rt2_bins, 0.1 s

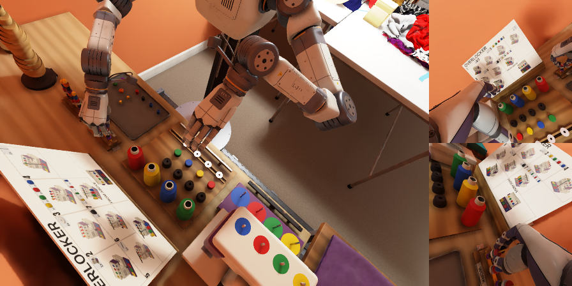R 631 0 852, 0 0 -100, 77 64 0, 11, tips 15 33 125, 24 59 126, 6 59 125, -10 42 59, -22 41 54. L 500 290 1074, 0 0 -100, -100 0 0, 96, tips 15 12 123, 21 -106 124, 4 -106 125, -13 -107 122, -28 -104 102. Base. Camera 790 448 1550, -50 -19 -85, -65 73 22

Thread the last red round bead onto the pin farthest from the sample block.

0 128 128 132 128 128 128 219 129 126 128 128 130 128 128 130 128 128 128 128 128 128 128 128 128 128 128 128 128 0 128 128 128 128 128 128 128 128 128 128 128 128 128 128 128 128 128 128
